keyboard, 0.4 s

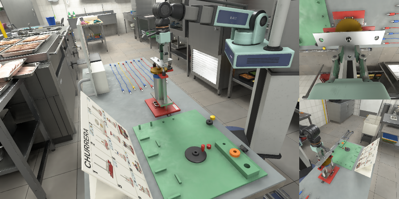R 48 286 935, -1 100 0, -32 0 95, 31. Base. Camera 568, -5 49 87, 100 9 0

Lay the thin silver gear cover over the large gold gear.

> f17 x31
